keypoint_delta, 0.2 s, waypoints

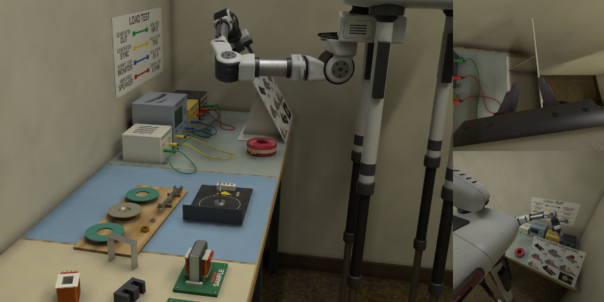R 93 351 2215, 46 76 47, 87 -49 -5, 40. Base. Camera 640, 0 33 95, 100 -1 0

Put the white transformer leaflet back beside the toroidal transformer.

R514498493512499495511499484
